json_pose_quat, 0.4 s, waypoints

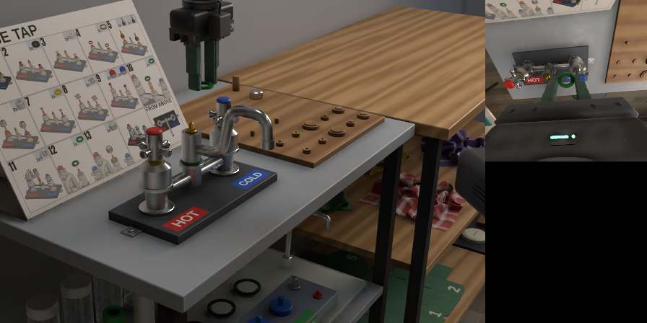R 218 579 189, 0 0 -100, 69 -73 0, 33. Base. Camera -925 768 546, 89 -20 -40, -21 -98 1
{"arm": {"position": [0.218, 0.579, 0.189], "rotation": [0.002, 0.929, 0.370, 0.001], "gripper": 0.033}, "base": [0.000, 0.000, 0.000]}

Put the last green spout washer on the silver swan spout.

{"arm": {"position": [0.167, 0.608, 0.159], "rotation": [0.000, 0.929, 0.370, -0.001], "gripper": 0.027}}
